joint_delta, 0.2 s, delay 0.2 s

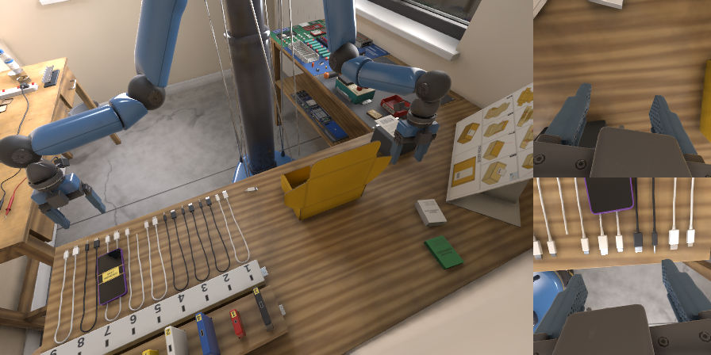R joints 65 29 70 12 -95 -70, 347 -691 112, 21 2 -98, 10 -99 0, 87. L joints 7 14 91 4 -96 -24, 556 260 105, 17 -5 -98, -30 -95 0, 68. Torso joints 732. Base. Camera 882 -307 688, -59 19 -78, 38 92 -6

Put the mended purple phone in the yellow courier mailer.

R497501497498502502500 L500505491500503499500 B528502500
